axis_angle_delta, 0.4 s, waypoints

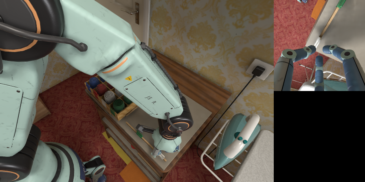R 353 -168 105, -1 1 -100, 99 16 0, 18, tips 0 -17 146, 14 9 147, -15 8 146. Base. Camera 169 -284 684, 35 54 -77, 83 -56 -1

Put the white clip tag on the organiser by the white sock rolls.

position: 0.1 -0.4 -1.5; rotation: -0.64 -0.74 0.21 0.7; gripper: 1.8; thumb: 0.0 0.0 0.0; index: 0.0 0.0 0.0; middle: 0.0 0.0 0.0
base: 0.0 0.0 0.0
